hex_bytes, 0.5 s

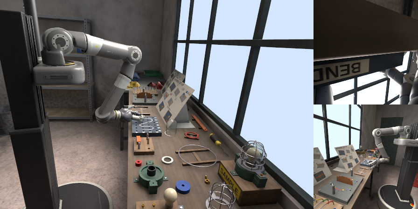R -80 487 1182, 77 20 60, -62 -1 79, 19, tips 0 -22 158, 30 112 167, 0 20 160, -30 114 166. Base. Camera 531, 2 32 95, 100 -6 0

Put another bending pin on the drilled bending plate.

7588037DE800800800DD980080080080084C7BF8008008008008277D5800800800
